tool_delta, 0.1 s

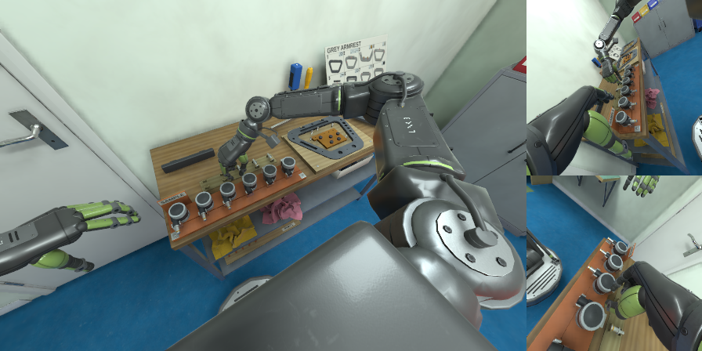R -89 457 357, 2 100 -2, -88 0 -48, 9, tips 15 29 124, 15 64 126, 6 44 74, -10 40 66, -21 39 60. L -304 357 111, 20 95 23, -61 31 -73, 96, tips 15 12 123, 21 -106 124, 4 -106 125, -13 -107 122, -28 -104 102. Base. Head -30 52. Camera 553, 0 79 61, 100 0 0

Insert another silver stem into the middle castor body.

R456477517500500500501t500500500i500500500m500500499l499500500 L500500500500500500500 B500500500
